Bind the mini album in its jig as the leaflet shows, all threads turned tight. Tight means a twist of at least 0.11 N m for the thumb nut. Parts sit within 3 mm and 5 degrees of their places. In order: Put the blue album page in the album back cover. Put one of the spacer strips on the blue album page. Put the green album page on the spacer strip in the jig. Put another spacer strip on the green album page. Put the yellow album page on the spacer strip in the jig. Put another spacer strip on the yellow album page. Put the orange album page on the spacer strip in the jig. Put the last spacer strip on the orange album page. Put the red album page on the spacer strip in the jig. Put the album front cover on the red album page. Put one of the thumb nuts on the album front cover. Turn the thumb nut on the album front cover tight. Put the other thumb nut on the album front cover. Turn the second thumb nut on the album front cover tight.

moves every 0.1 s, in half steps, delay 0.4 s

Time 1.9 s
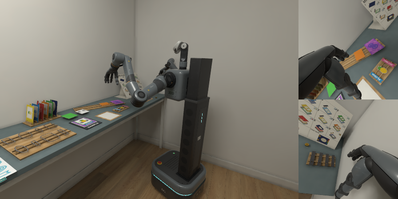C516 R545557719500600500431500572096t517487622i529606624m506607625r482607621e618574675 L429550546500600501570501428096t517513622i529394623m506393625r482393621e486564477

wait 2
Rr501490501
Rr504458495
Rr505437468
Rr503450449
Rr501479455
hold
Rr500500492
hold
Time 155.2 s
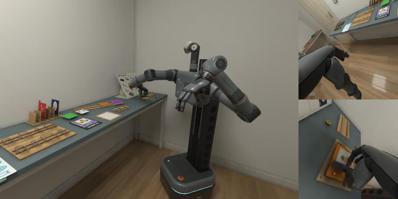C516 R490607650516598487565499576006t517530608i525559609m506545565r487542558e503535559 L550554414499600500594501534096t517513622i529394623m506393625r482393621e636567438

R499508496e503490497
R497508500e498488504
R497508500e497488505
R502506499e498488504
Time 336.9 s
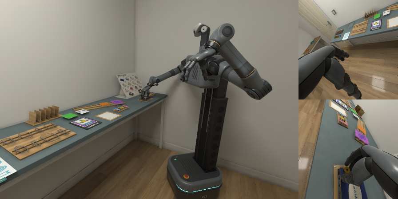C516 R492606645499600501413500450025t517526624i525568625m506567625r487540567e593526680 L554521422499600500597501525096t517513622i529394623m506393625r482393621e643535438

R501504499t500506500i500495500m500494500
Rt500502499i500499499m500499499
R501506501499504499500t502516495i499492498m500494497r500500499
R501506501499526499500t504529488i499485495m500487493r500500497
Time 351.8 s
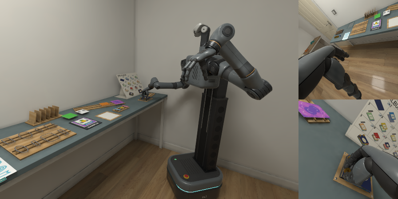C516 R492607644499600500421499562011t514532623i524558624m506562624r487540560e599568654 L554521422499600500597501525096t517513622i529394623m506393625r482393621e643535438

R506504500500512497500t518536482i499487494r500501499
hold
hold
Rt514528489i499490496m500483493r500501500
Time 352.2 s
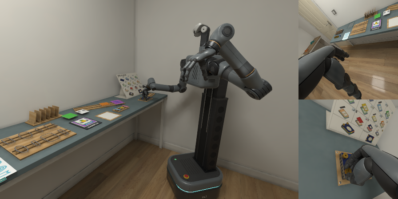C516 R492607644499600501458499591009t508534622i524555623m506562624r487541558e589576643 L554521422500600500597500525096t517513622i529394623m506393625r482393621e643535438

Rt505510498i500497499m500494498r500501500
R507502501t499500500i500501500m500501500r500499500
Rt499499500i500501500r500499500
Rt500499500i500501500m500501500
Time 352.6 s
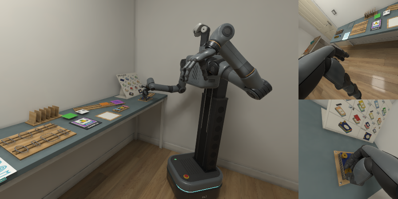C516 R492607644499600501462499592009t509533622i524555623m506562624r487542557e588576642 L554521422500600500597500525096t517513622i529394623m506393625r482393621e643535438

Rt501498500i500502500m500501500
Rt502494500i501507500m500505500r500500502
Rt505494500i501509500m500506500r500499505
Rt506496501i501510501r500498506
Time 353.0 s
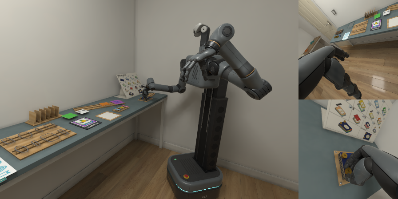C516 R492607644500600501462499593013t508532622i524557624m506565624r487542557e588576642 L554521422500600500597500525096t517513622i529394623m506393625r482393621e643535438

Rt505499501i501508501m500504501r500499506
Rt504500501i501506501m500503501r500500505
Ri500505501
R500502500500498500500r500500502 L500500500
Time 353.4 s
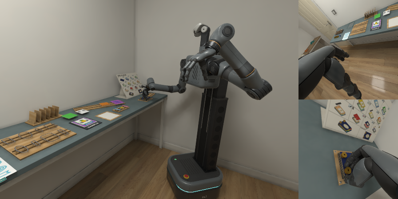C516 R493607644500600501463499593026t513526622i525566624m506570624r487541561e588576642 L554521422499600500597501525096t517513622i529394623m506393625r482393621e642535438

R500502500500482500500m500501501e514488523
R499500501500462500500i500502501
R501498501499442499500i500500501
R501498501499430499500i500499500m500499500
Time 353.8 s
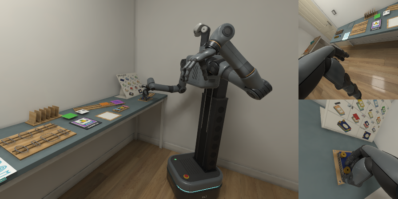C516 R493606644500600501463499593029t516526623i526570624m506572624r487541566e588576642 L554521422499600500597501525096t517513622i529394623m506393625r482393621e642535438

R503498503499424501500i500497500m500498500 L499500501
R503498503499424501500i500497499m500496499e544442561
R501496501499436501500i500497499
R499498501499450501500
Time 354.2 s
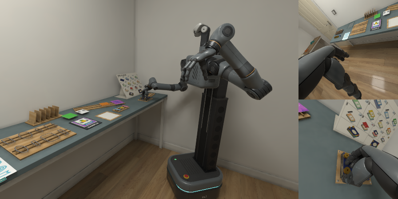C516 R493606644501600501430500572030t516526623i526572625m506572625r487540567e596570651 L555521422499600500597501525096t517513622i529394623m506393625r482393621e642535438

R499498501499472501500i500499500m500499500
hold
R500500500500500500500
R500500500
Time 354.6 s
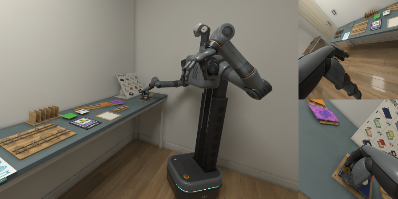C516 R493606645500600501406500535027t516526623i525568624m506568624r487540567e602561660 L554521422499600500597501525096t517513622i529394623m506393625r482393621e642535438

hold
R500500500t500502500i500498500m500498500
R500504500t500505500i500496500m500495500
R500506500i500495500
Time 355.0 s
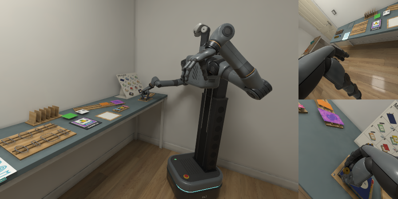C516 R493606645500600501404500527026t516526623i525568625m506568624r487540567e603558663 L554521422499600500597501525096t517513622i529394623m506393625r482393621e642535438

R500506500t500504500i500495500m500495500
R500504500t500504500i500495500m500495500
Rt500499500i500501500m500495500
R503506500t501507498i500496499m500497499
Rt503523492i499489496m500491495r500500498
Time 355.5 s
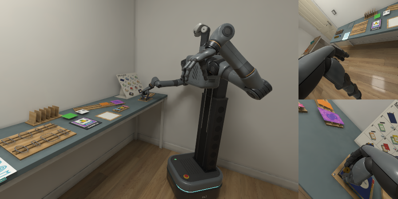C516 R493606645500600501404500527017t516530624i525563625m506563624r487540567e603558663 L554521422499600500597501525096t517513622i529394623m506393625r482393621e642535438

R503506500500504500500t505536484i498481493m500485492r500500497
R501506499500522500500t506538481i498480491m500483490r500500497
R500506500500542497500i498479492m500482491r500500497
R499504499500564497500t508537482r500500497e471548455
R499504499501576499500m500481490r500500497
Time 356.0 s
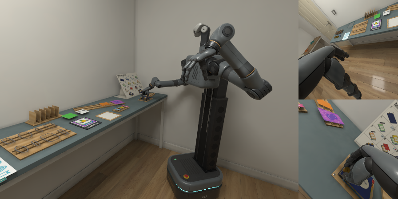C516 R493606645499600501404499528013t516532623i525562624m506560624r487540565e604559662 L554521422499600500597501525096t517513622i529394623m506393625r482393621e642535438

R501504499500572500500t512537482i499482492r500500497
R501504499499558499500
R503504500500532497500r500501497
R503504500501512499500t514537481i499484493
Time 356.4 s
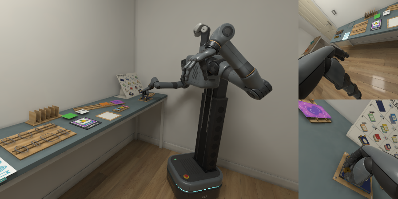C516 R492606644499600501419499559011t511533623i525559624m506561624r487540561e601565656 L554521422499600500597501525096t517513622i529394623m506393625r482393621e642535438

hold
Rm500479489r500501499
R504504501499502499500t512528488i499488495m500484492
Rt504510498i500496499m500494498
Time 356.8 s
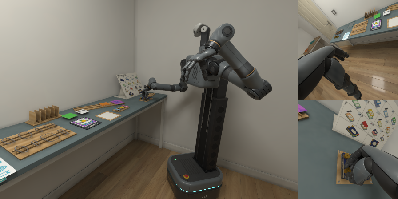C516 R492607644499600501443499582010t510534622i524557623m506562624r487541558e593573647 L554521422500600500597500525096t517513622i529394623m506393625r482393621e643535438

Rt500499500i500501500m500500501r500499501
Rt499499500i500501500m500501500
R504504501t500498500i500501500m500501500
Rt500498500i500502500m500502500
Rt501494500i501505500m500505500r500500501
Rt504495500i501508500m500506500r500499505
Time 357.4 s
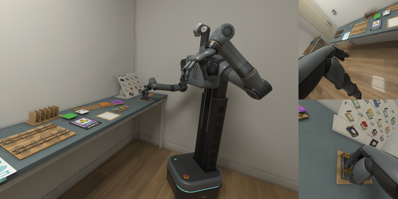C516 R492606644499600501443499582013t510532623i525559624m506563625r487542557e593573647 L554521422499600500597500525096t517513622i529394623m506393625r482393621e643535438

Rt505497501i501508501r500499506
Rt504499501i501508501m500504501r500499506
Rm500503501r500500504
Rt502500500i500505501
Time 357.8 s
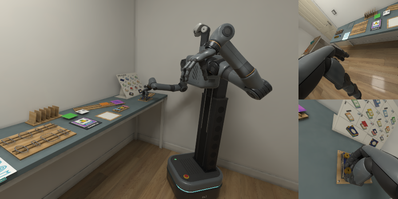C516 R492607644500600501443499582018t511529623i525562624m506566624r487541558e593573647 L554521422499600500597501525096t517513622i529394623m506393625r482393621e643535438

R500502503500498500500r500500502
R500502503500480500500r500500501
R500500503500458500500e529472539
R501498504499436499500m500500501
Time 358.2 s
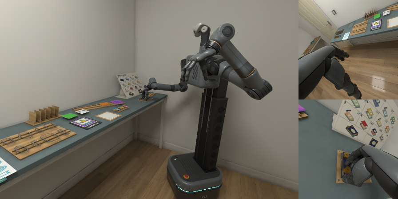C516 R493607644500600501444499583028t516526624i526569624m506570624r487540565e593573647 L554521422499600500597501525096t517513622i529394623m506393625r482393621e642535438

R503498503499424499500i500500501m500499500
R501496501500430500500i500498500m500498500
R500496500499446501500i500496499m500498499
R500498500499470501500m500497499
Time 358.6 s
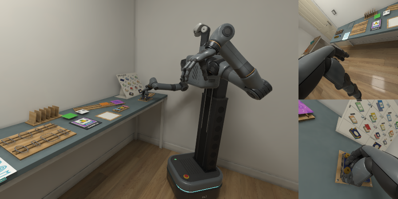C516 R493606644500600501427499569029t517526623i526572625m506572625r487540567e599568654 L554521422499600500597500525096t517513622i529394623m506393625r482393621e642535438

Rm500498500
R499498501500498500500i500499500
hold
R500500500
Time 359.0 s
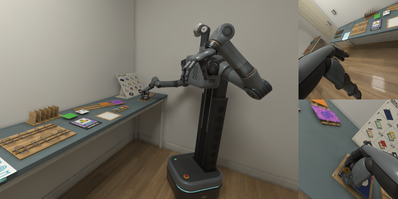C516 R493606644500600501405500532028t517526623i526570625m506570625r487540567e603560661 L554521422499600500597501525096t517513622i529394623m506393625r482393621e642535438

hold
hold
R500504500t500504500i500496500m500495500
R500506500
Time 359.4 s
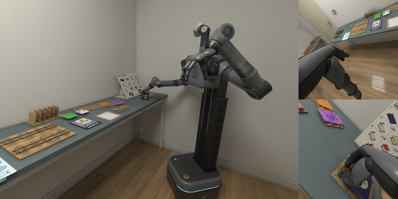C516 R493606645500600501404500527026t517526623i525568624m506568625r487540567e603559662 L554521422499600500597501525096t517513622i529394623m506393625r482393621e642535438

R500506500t500504500i500496500m500495500
R500504500t500504500i500495500m500495500
Rt500499500m500495500
R501506501t500501500i500499500m500499500
Rt501516495i500494497m500494496r500500499e499496504
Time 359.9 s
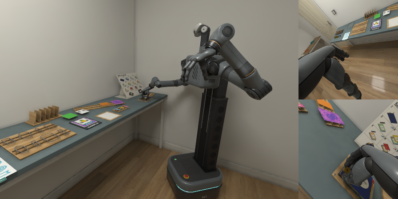C516 R493606645500600501404500527018t517529623i525564625m506563625r487540567e603559662 L554521422499600500597501525096t517513622i529394623m506393625r482393621e642535438

R503506500500504500500t503531488i499487495m500488494r500500497
R503504500500522500500t505539481i499482492m500483491
R500504500500542500500t506537482m500482491r500500497
R500504500500564497500i498481492m500481490r500500497
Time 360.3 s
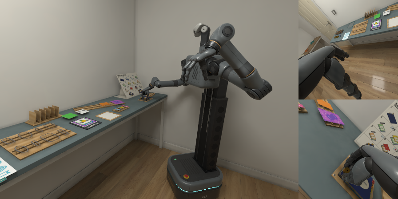C516 R492606645499600501404499527016t517529624i525562625m506561625r487540567e603559662 L554521422499600500597501525096t517513622i529394623m506393625r482393621e643535438

R500504500500578497500r500500497
R500504500501572499500i499483494r500500497e457546446
R503504500500556500500
R504504501500534500500t512536482i499486494m500478489r500501497
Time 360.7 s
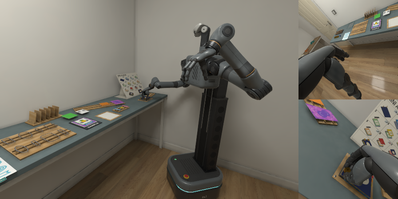C516 R493607644499600500415499553012t514533623i525560623m506562624r487540562e601566656 L555521422499600500597501525096t517513622i529394623m506393625r482393621e642535438

hold
hold
R504504501t511528489i499489496m500483493r500501499
Rt504510498i500496499m500494498r500500501
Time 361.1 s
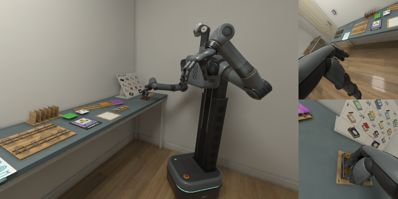C516 R492607644499600501441499581010t511534622i524558623m506562624r487540560e594573648 L554521422499600500597501525096t517513622i529394623m506393625r482393621e643535438

Rt500499500i500501500m500501500
Rt500499500i500501500m500501500
Rt500498500i500501500m500501500
Rt500498500i500502500m500502500
Rt501494500i501506500m500505500r500499501
Rt504492500i501511500m500509500r500499504
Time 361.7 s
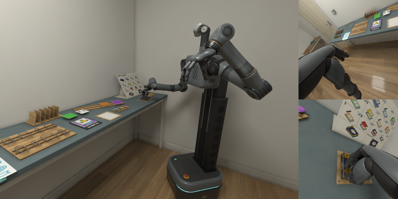C516 R492607644499600501443498582013t510532622i525559624m506564624r487541558e593573647 L554521422499600500597500525096t517513622i529394623m506393625r482393621e643535438

Rt505493501i501512501m500509501r500499506
Ri501511501m500508501r500500505
Rt503499501i501508501m500506501r500500504
hold
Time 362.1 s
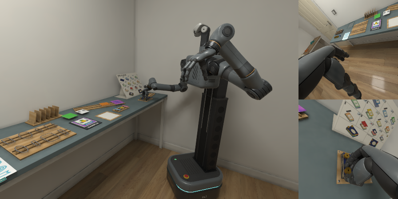C516 R492607644499600501444499583021t511528622i525563624m506567624r487540559e593574646 L554521422499600500597501525096t517513622i529394623m506393625r482393621e642535438

R500502503
Rm500501501
R500500503i500500501m500500501
R499498501m500499501
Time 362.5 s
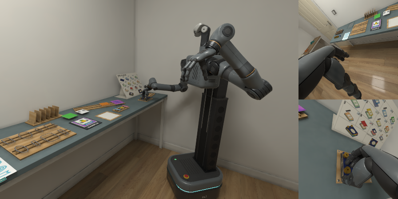C516 R493607644499600501444498583035t516523623i526573624m506574624r487540565e593573646 L555521422499600500597501525096t517513622i529394623m506393625r482393621e642535438

R500496500i500498500
R500490500i500497500m500499500
R501484501i500496500m500497500
R501476501500498500500i500497500m500496500
R503474503500494500500m500497499
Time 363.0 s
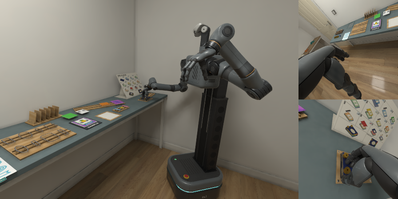C516 R493606644500600501444499583036t517523624i526575625m506575625r487540566e593574646 L554521422499600500597501525096t517513622i529394623m506393625r482393621e642535438

R506480503500488500500
R510488504500484500500
R511492506500482500500
R510496504500482500500e521482521
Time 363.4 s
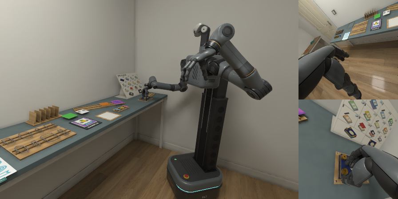C516 R493602644499600501442499582032t517523624i526571625m506571625r487540566e593573647 L554521422499600500597501525096t517513622i529394623m506393625r482393621e642535438

R507496504500484500500
R506496503500488500500
hold
hold
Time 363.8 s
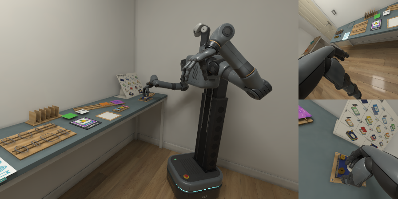C516 R495600645499600501432499574032t517523624i526571625m506571624r487540566e598570651 L554521422499600500597501525096t517513622i529394623m506393625r482393621e642535438

hold
R503476506t500495500i500505500m500505501
R506452514t500492500i501507500m500508501
R514446540m500507500
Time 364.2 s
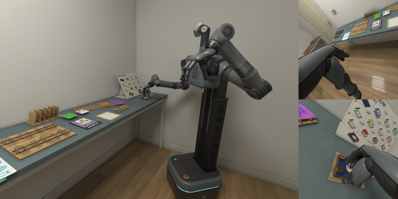C516 R496599646499600501428499570032t517523624i526571625m506571624r487540566e599569652 L554521422499600500597501525096t517513622i529394623m506393625r482393621e642535438

R526454565
R533460580
R532466579
R529472571
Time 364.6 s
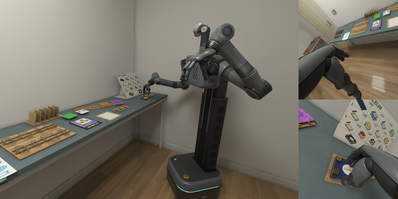C516 R497591650499600501428499570045t517517624i526577625m506578625r487540566e600567654 L554521422499600500597500525096t517513622i529394623m506393625r482393621e643535438

R523476559e528482511
R519480549
R514486537
R509494520
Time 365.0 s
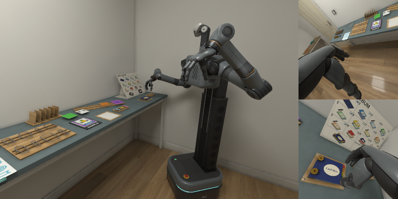C516 R503584664499600501428499570047t517515624i526578625m506579625r487540566e606564656 L554521422499600500597501525096t517513622i529394623m506393625r482393621e642535438

R503498506
hold
hold
hold
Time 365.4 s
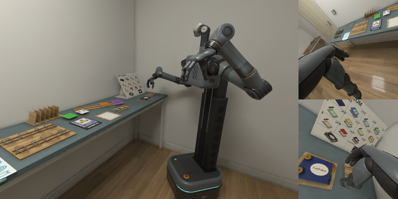C516 R507580674500600501428499570047t517515624i526578625m506579625r487540566e611561657 L554521422499600500597501525096t517513622i529394623m506393625r482393621e642535438

hold
hold
hold
hold
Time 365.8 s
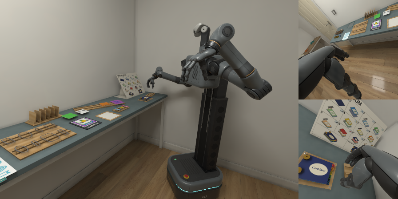C516 R507580674500600501429499570047t517515624i526578625m506579625r487540566e611561657 L554521422499600500597501525096t517513622i529394623m506393625r482393621e642535438

hold
hold
hold
hold
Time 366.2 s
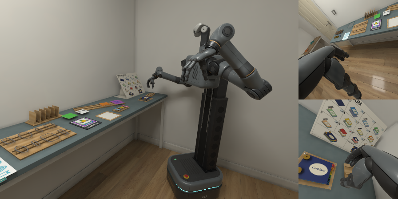C516 R507580674500600501429499570047t517515624i526578625m506579625r487540566e611561657 L554521422499600500597501525096t517513622i529394623m506393625r482393621e642535438

hold
hold
hold
hold
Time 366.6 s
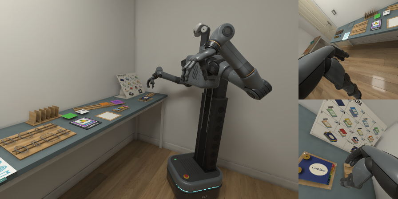C516 R507580674500600501429499570047t517515624i526578625m506579625r487540566e611561657 L554521422499600500597501525096t517513622i529394623m506393625r482393621e642535438

done
